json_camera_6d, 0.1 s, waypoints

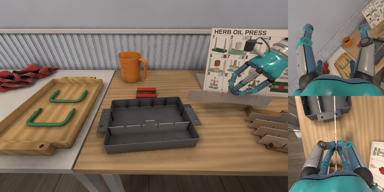R 290 -20 379, -49 65 57, 69 -11 72, 0, tips 0 -6 121, 6 0 122, 0 6 123, -7 0 123. L -244 -297 8, 39 -31 87, 92 10 -38, 126, tips 0 73 123, 73 0 123, 0 -73 123, -73 0 123. Base. Head -20 38. Camera 359, 0 -79 -62
{"right": {"position": [0.290, -0.020, 0.379], "rotation": [-0.534, -0.748, 0.394, 0.687, -0.112, 0.718], "gripper": 0.000, "thumb": [0.000, -0.006, 0.121], "index": [0.006, 0.000, 0.122], "middle": [0.000, 0.006, 0.123], "ring": [-0.007, 0.000, 0.123]}, "left": {"position": [-0.244, -0.297, 0.008], "rotation": [-0.032, -0.945, -0.325, 0.920, 0.099, -0.379], "gripper": 0.126, "thumb": [0.000, 0.073, 0.123], "index": [0.073, 0.000, 0.123], "middle": [0.000, -0.073, 0.123], "ring": [-0.073, 0.000, 0.123]}, "base": [0.000, 0.000, 0.000], "head": [-0.349, 0.665]}

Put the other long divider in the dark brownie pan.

{"right": {"position": [0.214, -0.020, 0.379], "rotation": [-0.578, -0.730, 0.365, 0.651, -0.143, 0.746], "gripper": 0.000, "thumb": [0.000, 0.020, 0.099], "index": [-0.030, 0.000, 0.083], "middle": [0.000, -0.032, 0.082], "ring": [0.031, 0.000, 0.083]}, "left": {"position": [-0.244, -0.298, 0.008], "rotation": [-0.032, -0.945, -0.326, 0.920, 0.100, -0.379], "gripper": 0.126, "thumb": [0.000, 0.073, 0.123], "index": [0.073, 0.000, 0.123], "middle": [0.000, -0.073, 0.123], "ring": [-0.073, 0.000, 0.123]}, "base": [0.000, 0.000, 0.000], "head": [-0.334, 0.656]}
